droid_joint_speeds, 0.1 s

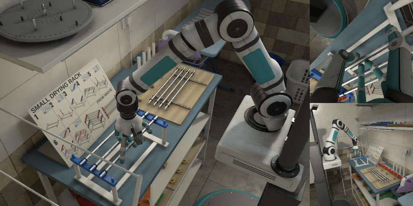R joints -34 25 108 1 46 37, 479 288 1011, -1 1 -100, 100 -6 -1, 19, tips 0 -19 146, 89 -29 145, 10 13 146, -10 14 145, -90 -29 145. Torso joints 746. Base. Camera -2 918 1921, 38 -64 -67, -86 -51 0

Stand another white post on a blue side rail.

[0.13, -0.24, 0.08, -0.12, 0.15, -0.23, 0.87, 0.000, 0.000, 0.000, 0.035, -0.012, -0.021, 0.000, 0.000, 0.000, 0.000, 0.000, 0.000, -0.025, -0.012, -0.021, 0.000, 0.000, 0.000, 0.00]
